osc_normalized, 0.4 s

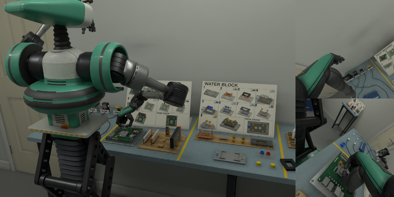R 350 -76 77, 0 0 -100, -15 99 0, 0, tips 18 37 106, 19 57 108, 6 43 74, -10 41 66, -21 39 60. L 532 199 600, 0 0 -100, -100 0 0, 96, tips 15 12 123, 21 -106 124, 4 -106 125, -13 -107 122, -28 -104 102. Base. Camera -898 -684 735, 88 33 -33, 33 -94 -5

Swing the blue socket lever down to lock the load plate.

[0.156, -0.009, -0.122, 0.000, 0.000, 0.000, 0.99, 0.000, 0.000, 0.000, 0.000, 0.000, 0.000, 0.000, 0.000, 0.000, 0.000, 0.000, 0.000, 0.000, 0.000, 0.000, 0.000, 0.000, 0.000, 0.000, 0.000, 0.000, -1.00, 0.000, 0.000, 0.000, 0.000, 0.000, 0.000, 0.000, 0.000, 0.000, 0.000, 0.000, 0.000, 0.000, 0.000, 0.000, 0.000, 0.000, 0.000]
